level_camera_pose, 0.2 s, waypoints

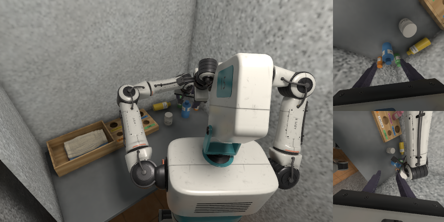R 148 531 689, 0 87 50, -1 -50 87, 57. L 152 714 913, 14 85 51, -97 0 26, 87. Base. Camera 1666, 3 66 75, 100 -4 0
R537633422500587550499450587057 L538679478514585551403500526087 B500500500

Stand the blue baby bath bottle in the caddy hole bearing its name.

hold
